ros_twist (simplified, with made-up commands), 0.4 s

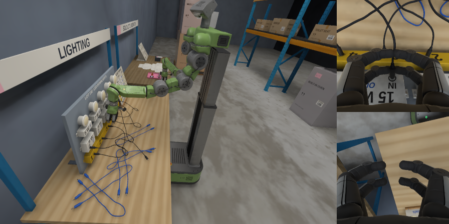R 271 -484 919, 0 0 -100, 18 98 0, 22, tips 18 -19 131, 18 19 131, -18 19 131, -18 -20 131. L 641 316 919, 14 0 -99, 1 100 0, 0, tips 18 7 130, 18 -5 130, -18 -11 129, -18 11 129. Base. Camera 313 1257 1636, -7 -84 -54, -99 1 10

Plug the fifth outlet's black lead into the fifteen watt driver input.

right_twist: {linear: {x: 0.000, y: 0.000, z: 0.000}, angular: {x: 0.00, y: 0.00, z: 0.00}}
right_gripper: {position: 0.022}
right_thumb: {thumb_x: 0.000, thumb_y: 0.000, thumb_z: 0.000}
right_index: {index_x: 0.000, index_y: 0.000, index_z: 0.000}
right_middle: {middle_x: 0.000, middle_y: 0.000, middle_z: 0.000}
right_ring: {ring_x: 0.000, ring_y: 0.000, ring_z: 0.000}
left_twist: {linear: {x: 0.021, y: 0.000, z: 0.006}, angular: {x: 0.00, y: 0.00, z: 0.00}}
left_gripper: {position: 0.000}
left_thumb: {thumb_x: 0.000, thumb_y: 0.000, thumb_z: 0.000}
left_index: {index_x: 0.000, index_y: 0.000, index_z: 0.000}
left_middle: {middle_x: 0.000, middle_y: 0.000, middle_z: 0.000}
left_ring: {ring_x: 0.000, ring_y: 0.000, ring_z: 0.000}
cmd_vel: {linear: {x: 0.000, y: 0.000}, angular: {z: 0.000}}
